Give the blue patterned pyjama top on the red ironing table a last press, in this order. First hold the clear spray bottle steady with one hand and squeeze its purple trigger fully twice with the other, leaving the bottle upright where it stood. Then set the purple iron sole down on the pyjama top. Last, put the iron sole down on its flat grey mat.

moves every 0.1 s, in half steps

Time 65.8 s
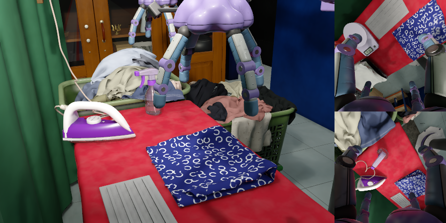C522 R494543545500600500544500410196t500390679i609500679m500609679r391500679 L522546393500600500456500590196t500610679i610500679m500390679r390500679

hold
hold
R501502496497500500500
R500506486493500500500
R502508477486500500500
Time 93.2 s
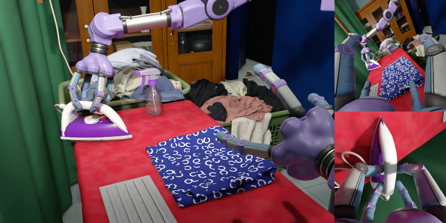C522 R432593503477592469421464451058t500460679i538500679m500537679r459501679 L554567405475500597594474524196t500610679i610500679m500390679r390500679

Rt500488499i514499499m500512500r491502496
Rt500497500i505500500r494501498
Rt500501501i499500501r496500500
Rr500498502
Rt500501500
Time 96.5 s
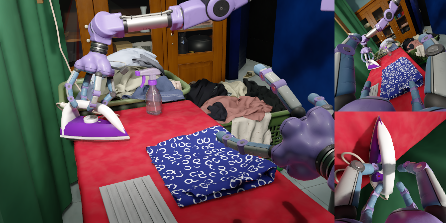C522 R430592504474592472416464460065t500456679i541500679m500541679r453502678 L554567405475500597594474524196t500610679i610500679m500390679r390500679

R504498505500510500500t500510500i490500500m500489500r508499501
Rt500512500i489500500r508498501
R502500501500502500500t500507500m500494500r509498501
R500498500t500497499m500496499r511499500
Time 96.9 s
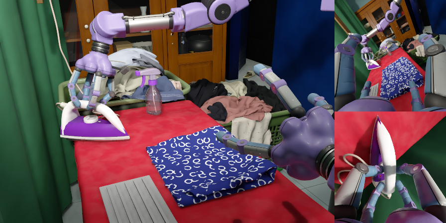C522 R430592505472592474414464464049t500465680i532501679m501533680r460501678 L554567405475500597594474524196t500610679i610500679m500390679r390500679

Rt500505498i497499499m499494498r502499499
Rt500512496i489499495m499486494r508499496
Rt500519493i482499491m499479490r514500492
Rt500518492i481499490m499478489r516501492
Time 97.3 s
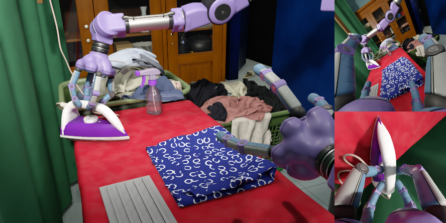C522 R431592505472592473414464464043t500467679i530502678m502530678r467499676 L554567405475500597594474524196t500610679i610500679m500390679r390500679

Ri482497490m496481490r512502494
Ri482495491m494483492r510504496
Ri483494491r510505496
hold
Ri483492491r510506496
hold
Ri483491491m493483491r510507496
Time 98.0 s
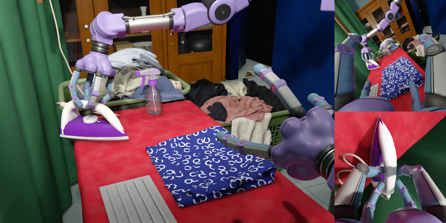C522 R430592505472592474414464464040t500468678i528503677m503528677r469498675 L554567405475500597594474524196t500610679i610500679m500390679r390500679

R502494501
R502492501
Ri483490491m492483491r510508496
hold
Ri483489491m491483491r510509496
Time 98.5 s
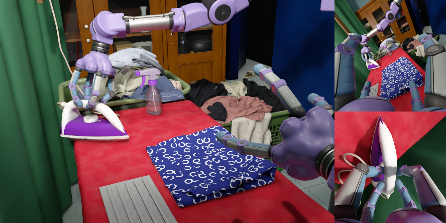C522 R431592505472592474414464464040t500468678i528503677m503528677r468498676 L554567405475500597594474524196t500610679i610500679m500390679r390500679

R500494500
R500486500i483487491r510510496
R500474500500500500500
R504456498
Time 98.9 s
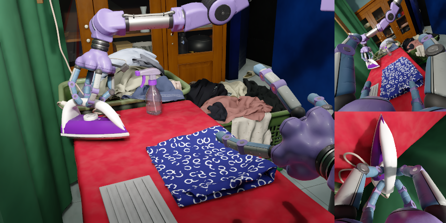C522 R431589505473592474414464464040t500468678i528503677m502528677r467497676 L554567405475500597594474524196t500610679i610500679m500390679r390500679

R508442496i484486491m491483491r511511495
R528434485500498500500
R550438474500496500500r511512495
R574460462500494500500
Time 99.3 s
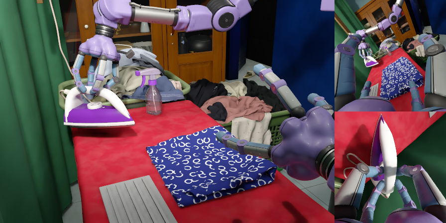C522 R438577501472592474415464463040t500468678i528503677m502528677r467498676 L554567405475500597594474524196t500610679i610500679m500390679r390500679

R587480454500494500500
R595494450500492500500
R595496450500492500500
R595498450500492497500m490483491r511513494
